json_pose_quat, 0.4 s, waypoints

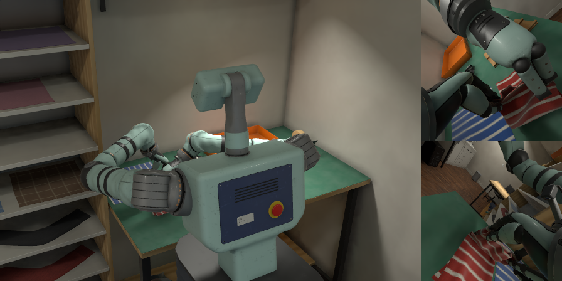R 467 29 93, 0 20 -98, 0 98 20, 0, tips 13 46 103, 18 56 105, 4 56 104. L 548 27 91, -4 21 -98, -15 96 22, 0, tips 13 -24 104, 18 -35 103, 4 -35 103. Base. Camera -885 624 1013, 78 -44 -44, -48 -87 2
{"right": {"position": [0.467, 0.029, 0.093], "rotation": [0.000, 0.000, 0.995, 0.102], "gripper": 0.000, "thumb": [0.013, 0.046, 0.103], "index": [0.018, 0.056, 0.105], "middle": [0.004, 0.056, 0.104]}, "left": {"position": [0.548, 0.027, 0.091], "rotation": [0.012, 0.077, -0.991, -0.108], "gripper": 0.000, "thumb": [0.013, -0.024, 0.104], "index": [0.018, -0.035, 0.103], "middle": [0.004, -0.035, 0.103]}, "base": [0.000, 0.000, 0.000]}

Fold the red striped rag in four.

{"right": {"position": [0.467, 0.008, 0.069], "rotation": [-0.001, 0.000, 0.988, 0.151], "thumb": [0.015, 0.058, 0.097], "index": [0.017, 0.046, 0.102], "middle": [0.004, 0.053, 0.103]}, "left": {"position": [0.548, 0.006, 0.067], "rotation": [0.010, 0.064, -0.988, -0.142], "thumb": [0.014, -0.040, 0.100], "index": [0.016, -0.028, 0.100], "middle": [0.004, -0.033, 0.102]}}
